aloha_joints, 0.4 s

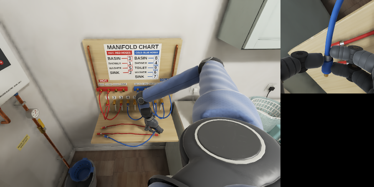R joints 72 74 -108 107 -76 -22 120, 454 -641 100, -20 -27 -94, 97 8 -23, 9, tips 0 -16 158, 15 13 159, -15 17 160. Torso joints 940. Base. Head -48 37. Camera 113 -76 970, 53 -59 -60, -74 -67 0
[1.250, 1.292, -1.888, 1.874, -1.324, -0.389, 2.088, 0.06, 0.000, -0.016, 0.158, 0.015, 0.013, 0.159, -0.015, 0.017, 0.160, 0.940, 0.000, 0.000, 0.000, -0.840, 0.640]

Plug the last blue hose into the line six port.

[1.334, 1.150, -1.919, 1.859, -1.472, -0.361, 1.987, 0.00, 0.000, -0.003, 0.150, 0.015, 0.001, 0.154, -0.015, 0.004, 0.153, 0.942, 0.000, 0.000, 0.000, -0.840, 0.640]
